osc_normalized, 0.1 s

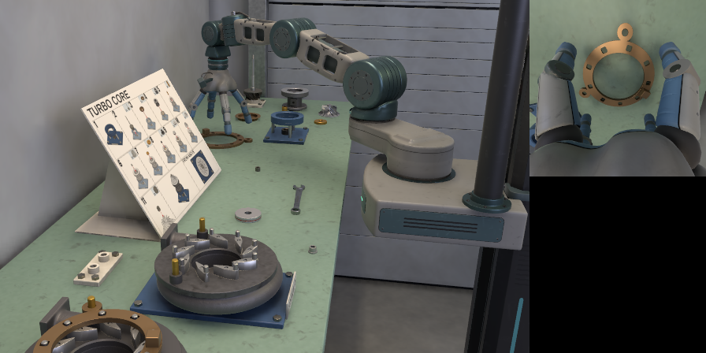R 624 -418 63, 0 1 -100, 52 -85 -1, 160, tips 0 -93 158, 94 0 157, 0 94 157, -94 0 157. Base. Camera 160 1299 555, 17 -92 -35, -98 -19 1

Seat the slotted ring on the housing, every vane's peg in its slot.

[-0.001, 0.000, -0.011, 0.000, 0.000, 0.000, -1.00, 0.000, 0.000, 0.000, 0.000, 0.000, 0.000, 0.000, 0.000, 0.000, 0.000, 0.000, 0.000, 0.000, 0.000, 0.000]
